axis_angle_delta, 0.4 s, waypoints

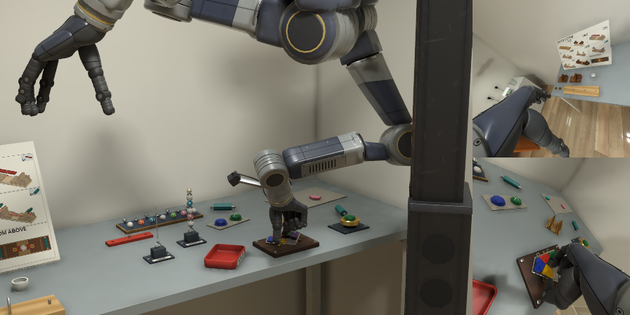R 229 -185 23, 0 0 -100, -15 -99 0, 13, tips 17 27 106, 18 67 108, 6 44 74, -10 40 66, -21 39 60. L 423 397 440, 0 0 -100, -100 0 0, 96, tips 15 12 123, 21 -106 124, 4 -106 125, -13 -107 122, -28 -104 102. Base. Camera -77 1244 586, 27 -93 -24, -96 -27 -3

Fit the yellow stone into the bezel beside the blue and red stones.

right position: 0.6 -0.4 1.0; gripper: 1.4; thumb: 0.0 0.0 0.0; index: 0.0 -0.1 0.0; middle: 0.0 0.0 0.0; ring: 0.0 0.0 0.0; little: 0.1 0.0 0.0
left position: 0.0 0.0 0.0
base: 0.0 0.0 0.0
